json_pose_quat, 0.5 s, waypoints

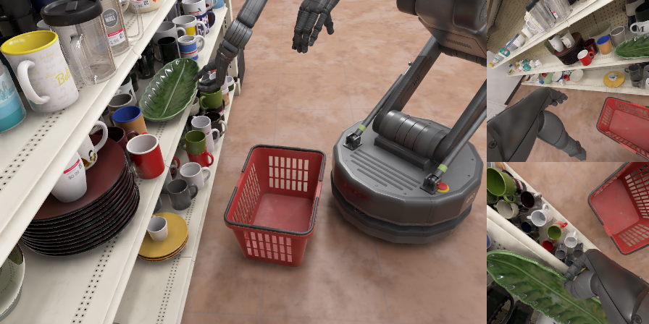R 527 -514 575, 71 -64 -29, -21 20 -96, 0, tips 14 45 123, 16 59 124, 4 60 124, -12 59 121, -27 57 109. L 431 -74 815, 0 0 -100, -100 0 0, 96, tips 15 12 123, 21 -106 124, 4 -106 125, -13 -107 122, -28 -104 102. Camera 1135 574 1231, -44 -63 -64, -77 63 -8
{"right": {"position": [0.527, -0.514, 0.575], "rotation": [0.243, -0.324, 0.735, -0.544], "gripper": 0.000, "thumb": [0.014, 0.045, 0.123], "index": [0.016, 0.059, 0.124], "middle": [0.004, 0.060, 0.124], "ring": [-0.012, 0.059, 0.121], "little": [-0.027, 0.057, 0.109]}, "left": {"position": [0.431, -0.074, 0.815], "rotation": [0.000, 0.707, -0.707, -0.001], "gripper": 0.096, "thumb": [0.015, 0.012, 0.123], "index": [0.021, -0.106, 0.124], "middle": [0.004, -0.106, 0.125], "ring": [-0.013, -0.107, 0.122], "little": [-0.028, -0.104, 0.102]}}

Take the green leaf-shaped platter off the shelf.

{"right": {"position": [0.498, -0.501, 0.573], "rotation": [0.245, -0.322, 0.734, -0.546], "thumb": [0.013, 0.044, 0.123], "index": [0.016, 0.060, 0.124], "middle": [0.004, 0.062, 0.124], "little": [-0.027, 0.058, 0.109]}, "left": {"rotation": [0.000, 0.707, -0.707, 0.000]}}
